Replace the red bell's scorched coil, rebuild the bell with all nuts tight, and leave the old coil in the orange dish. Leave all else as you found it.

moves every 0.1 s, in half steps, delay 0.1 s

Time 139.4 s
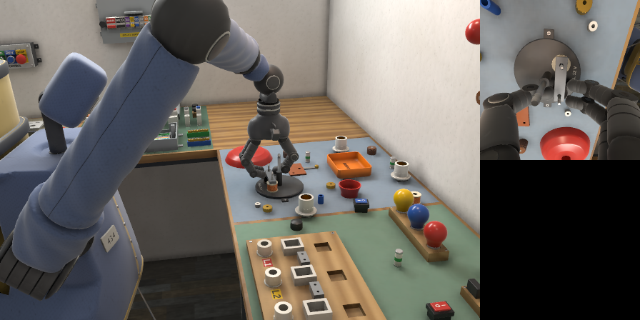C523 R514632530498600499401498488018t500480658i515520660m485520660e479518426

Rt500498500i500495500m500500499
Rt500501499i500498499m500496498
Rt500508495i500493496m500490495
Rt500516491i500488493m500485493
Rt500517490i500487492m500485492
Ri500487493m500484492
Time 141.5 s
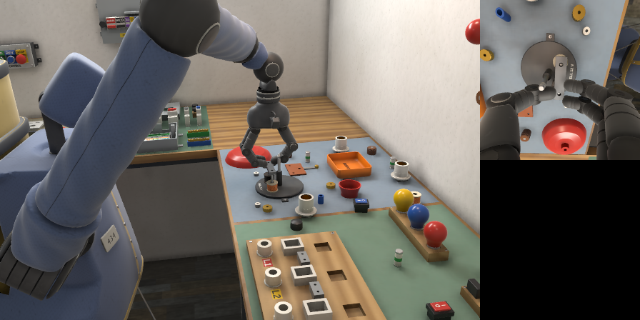C523 R514623530498600499401498488011t500482659i515515660m485515659e475515426

R468460533500490500500e475480520
R453476549500480500500t500518487m500487494e479482533
R440492561500474500500e486488542
R438504563500474500500
R444524557500476500500
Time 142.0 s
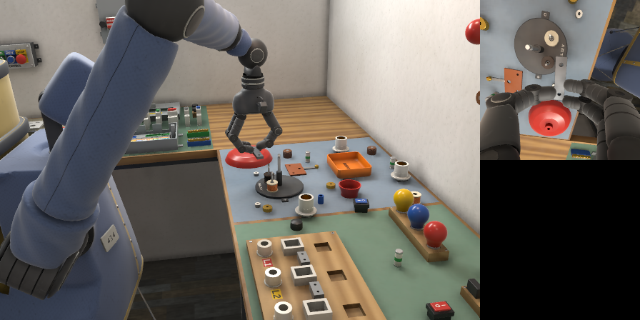C523 R503617541499600499404498474011t500482659i515515660m485515660e469511433

R453546549500482500500
R466568533500490500500
R481578519
R491568507502498502500e540530508
R496550503
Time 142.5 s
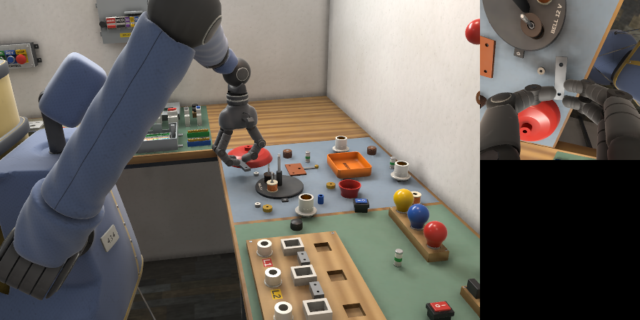C523 R494633550499600499407498463011t500482659i515515660m485515660e475515442

R498530500
R498518500t500519486m500488494
R498508500
R498504502
hold
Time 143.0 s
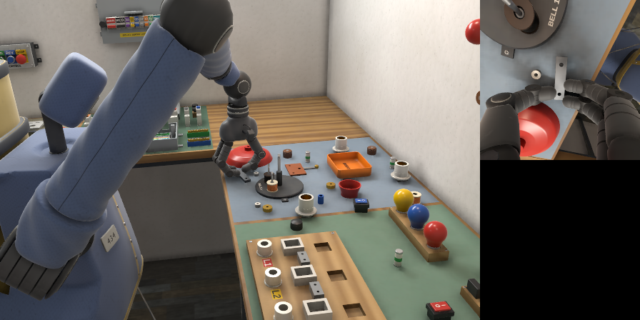C523 R494639550498600500407498463011t500482659i515515660m485515660e480518443

hold
R498502502t500510494i500492496m500494498
R498500502t500499500i500499500m500499500
Rt500498500i500501500m500501500
R500498502t500497500i500503500m500503500
R500492502t500496500i500505500m500505500
R498484500t500495500i500506500m500506500
R500464500
